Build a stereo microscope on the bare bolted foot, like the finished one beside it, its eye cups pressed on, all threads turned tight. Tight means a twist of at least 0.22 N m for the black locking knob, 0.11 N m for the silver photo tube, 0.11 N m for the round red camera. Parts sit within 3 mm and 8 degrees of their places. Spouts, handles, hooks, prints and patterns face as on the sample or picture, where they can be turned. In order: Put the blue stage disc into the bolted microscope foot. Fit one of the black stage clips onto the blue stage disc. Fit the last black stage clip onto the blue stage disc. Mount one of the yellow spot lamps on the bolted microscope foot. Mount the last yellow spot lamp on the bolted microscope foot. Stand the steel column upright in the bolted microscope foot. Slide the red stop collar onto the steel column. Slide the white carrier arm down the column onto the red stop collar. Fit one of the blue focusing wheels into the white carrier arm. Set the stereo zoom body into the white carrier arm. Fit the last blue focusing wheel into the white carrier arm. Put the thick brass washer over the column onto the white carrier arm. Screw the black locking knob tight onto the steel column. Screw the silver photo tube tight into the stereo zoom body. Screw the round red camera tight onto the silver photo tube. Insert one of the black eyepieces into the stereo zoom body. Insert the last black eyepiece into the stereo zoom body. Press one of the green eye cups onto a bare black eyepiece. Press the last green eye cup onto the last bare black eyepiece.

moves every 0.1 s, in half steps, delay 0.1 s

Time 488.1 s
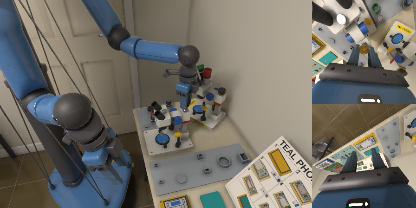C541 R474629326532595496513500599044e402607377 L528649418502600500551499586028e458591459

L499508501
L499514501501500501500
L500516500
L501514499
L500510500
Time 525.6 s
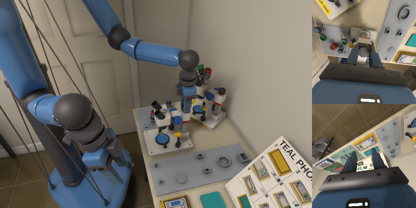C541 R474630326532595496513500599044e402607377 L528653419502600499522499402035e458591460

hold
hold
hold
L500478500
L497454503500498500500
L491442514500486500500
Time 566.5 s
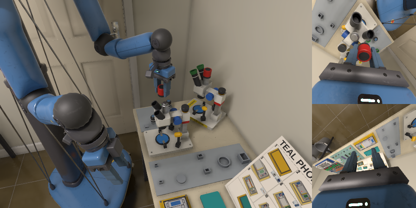C541 R474629326532595496513500599044e402607377 L504634420502600501422501563037e440601467

L511504460497482500500
L504518484497492500500
L500516497
hold
hold
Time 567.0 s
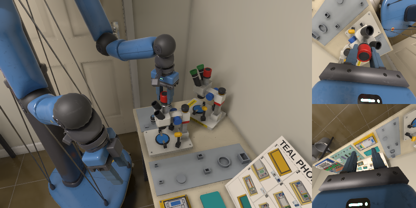C541 R474629326532595496513500599044e402607377 L506636413502600500415502553037e444598461

hold
hold
L500508503501500499500
L500514503
L500516503
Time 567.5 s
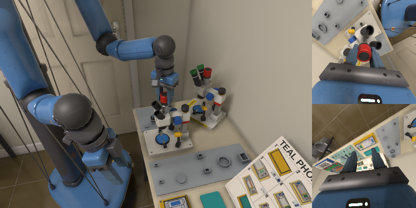C541 R474630326532595496513500599044e402607377 L506638413503600501415502553037e444598461

L500514500
L500508500
hold
hold
hold
L501506501503542500500
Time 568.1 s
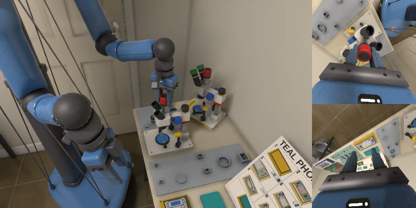C541 R474629326532595496513500599044e402607377 L506639413503600501416502553037e444598462

L501506501503584500500
L501506501504598501500
L501506501504600501500
L500506503504602501500
L500506503504602501500
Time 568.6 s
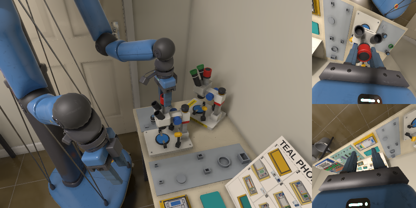C541 R474629326532595496513500599044e402607377 L506639413503600500478500598037e444598462

L500506503504600501500
L500506503504602501500
L500506503504602501500
L500506503504600501500
L500506503504602501500
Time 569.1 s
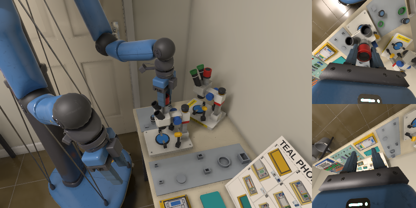C541 R474629326532595496513500599044e402607377 L506639413502600500567498574037e444598462

L500506503503602500500
L501506504503600500500
L501506504506600500500
L501506501504602499500
L503506503503602500500
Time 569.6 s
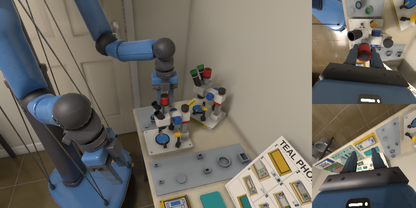C541 R474629326532595496513500599044e402607377 L506639413502600500599498487037e444598462

L503506503503600500500
L503506503504602499500
L501506501504602499500
L503506503503600500500
L503506503503600500500
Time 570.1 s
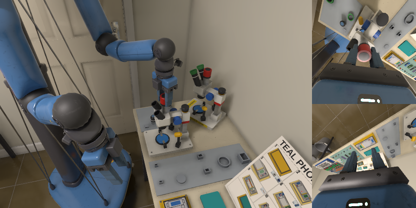C541 R474629326532595496513500599044e402607377 L506639413502600501547500412037e444598461

L501506501503602500500
L501506501503602500500
L501506501503594500500
L501504501501558499500
L501504501500522500500
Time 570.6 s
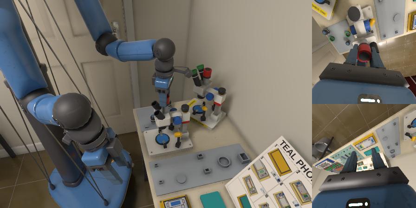C541 R474629326532595496513500599044e402607377 L506639413502600501466502406037e444598461

hold
hold
L501506501501500499510
L501506501501500499507
L501506501500500500500
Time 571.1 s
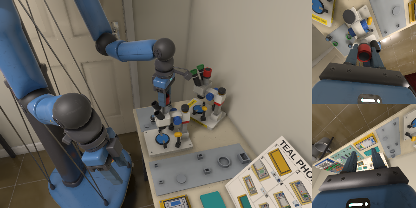C541 R474629326532595496513500599044e402607377 L506639413502600501457502410037e444598461

hold
L503502500500492500500
L500498500499454499500
L500498500499412499500
L499498501499394499500
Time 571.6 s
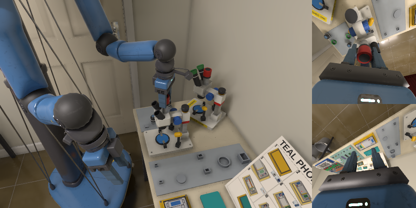C541 R474630326532595496513500599044e402607377 L506640413502600501471502404044e444598462

L500498500499392499500
L500500500499392499500
L500500500497392497500
L500500500496392499500
L499500499497390500500
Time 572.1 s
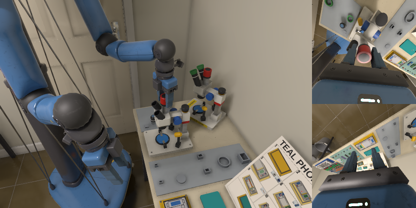C541 R474629326532595496513500599044e402607377 L506640413503600501574499433044e444599462

L500500500497392500500
L500500500499392499500
L500500500499390499500
L500498500496390499500
L499498501496392499500
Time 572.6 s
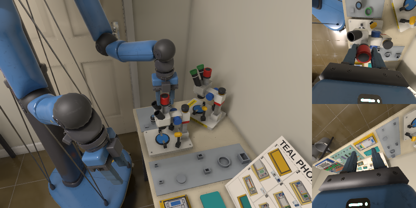C541 R474629326532595496513500599044e402607377 L506640413502600501598497520044e444598461

L499500501499392499500
L500500500499390499500
L500500500497390500500
L500500500497392500500
L500500500496392499500
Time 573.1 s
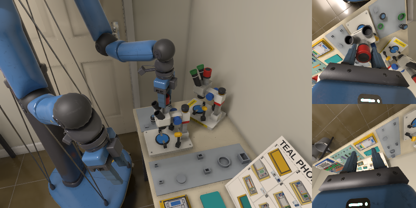C541 R474629326532595496513500599044e402607377 L506640413502600501522498598044e444598462

L500498500497392497500
L500498500499390499500
L500500500497390500500
L500500500496392499500
L500500500497392497500
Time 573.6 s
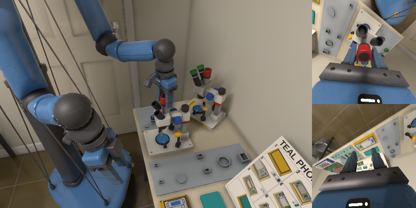C541 R474629326532595496513500599044e402607377 L506640413503600501434501575044e444598461

L500500500499390499500
L497500500497390500500
L499500501496392499500
L500500500496392499500
L500498500499400499500
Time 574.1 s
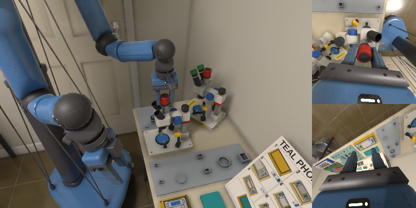C541 R474629326532595496513500599044e402607377 L506640413503600501404503471044e444599462

L500498500500438500500
L500500500500478500500
hold
L500500500500500500460
L500500500500500500460
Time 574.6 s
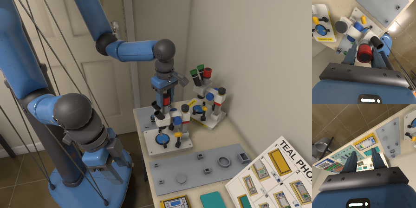C541 R474629326532595496513500599044e402607377 L506640413502600502422503437044e444598461

L500498500500500500460
L499498501500500500460
hold
hold
L500500500500508500500
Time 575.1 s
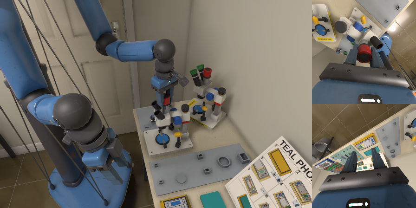C541 R474630326532595496513500599044e402607377 L506640413502600501422503437037e444598461

L500500500500544500500
L500500500503582500500
L500498500503598500500
L500498500501602501500
L500498500503602503500
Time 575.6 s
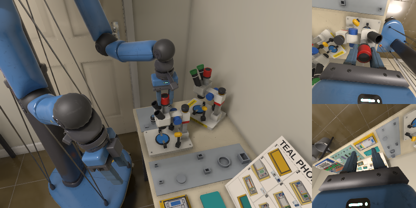C541 R474630326532595496513500599044e402607377 L506640413503600501400503504037e443599462

L500498500504602501500
L499498501503602500500
L499500501503600500500
L501498501504600501500
L501498501504602501500
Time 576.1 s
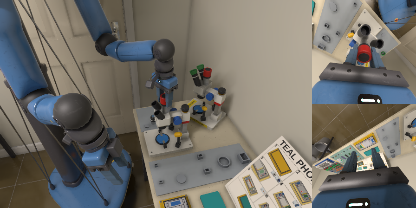C541 R474629326532595496513500599044e402607377 L506640413503600500439501579037e443599462

L500498503504602501500
L499498501504602501500
L499498501504602501500
L499498501504602499500
L500498503504602499500
